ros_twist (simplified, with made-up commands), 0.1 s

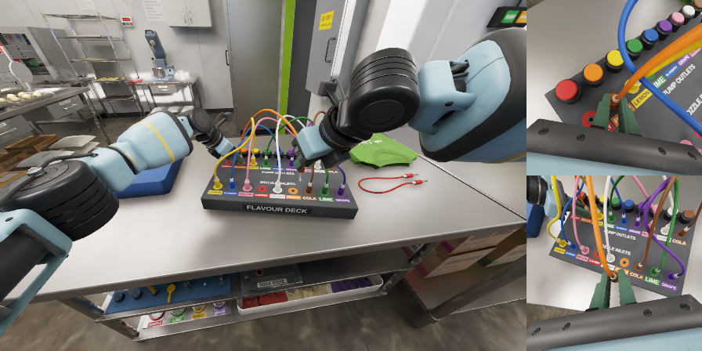R 549 -91 1063, 53 24 -82, 42 -91 1, 14. L 766 89 941, 36 -50 -79, -82 -57 -1, 14. Base. Head 0 37. Camera 212 0 1282, 80 0 -60, 0 -100 0

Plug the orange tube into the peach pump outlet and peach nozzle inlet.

right_twist: {linear: {x: 0.000, y: 0.000, z: 0.000}, angular: {x: 0.00, y: 0.00, z: 0.00}}
right_gripper: {position: 0.000}
left_twist: {linear: {x: 0.000, y: 0.000, z: 0.000}, angular: {x: 0.00, y: 0.00, z: 0.00}}
left_gripper: {position: 0.000}
cmd_vel: {linear: {x: 0.000, y: 0.000}, angular: {z: 0.00}}
head: {pan: 0.00, tilt: 0.00}
